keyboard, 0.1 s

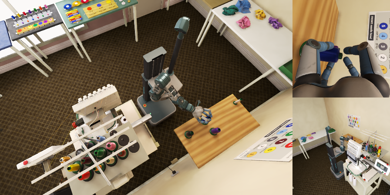R 551 1186 293, 88 24 -40, -14 -69 -71, 45, tips 0 -43 157, 22 0 152, 0 22 151, -44 0 158. Base. Camera 1338, 1 93 38, 100 -1 0

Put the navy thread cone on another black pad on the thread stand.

> r18 s1 x15
